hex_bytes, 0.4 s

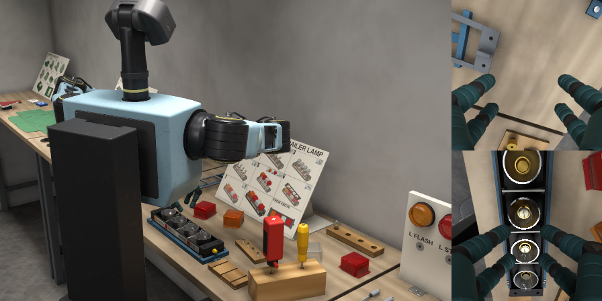R -139 695 1488, 0 100 1, 81 0 58, 31, tips 19 -25 131, 19 22 130, -19 21 130, -19 -21 130. L -270 701 1769, 0 100 0, -53 0 -85, 66, tips 19 41 130, 19 -42 131, -19 -41 131, -19 41 131. Base. Camera 1666, 0 33 94, 100 1 0

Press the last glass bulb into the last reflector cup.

4DEA9D6BC8087FD9C9B8C8007FA80580082180F80082B80A8007C880E800800800800800800679800800800800800800800800800800800800800800800
